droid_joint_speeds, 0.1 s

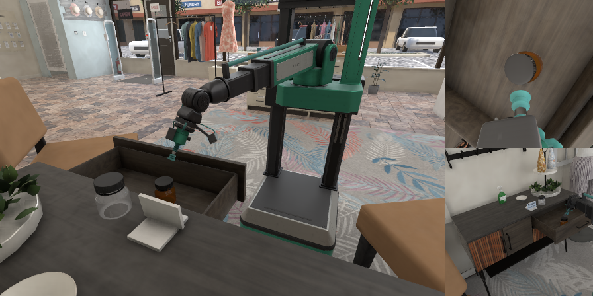R joints 24 81 56 97 0 -49 31, 715 -290 755, 48 -21 -85, -75 -61 -27, 40. Torso joints 514. Camera 1231 129 1094, -82 -39 -42, -43 90 -1

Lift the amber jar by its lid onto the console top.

[0.00, 0.07, 0.086, 0.086, 0.00, -0.70, 0.00, 0.00, 0.000]
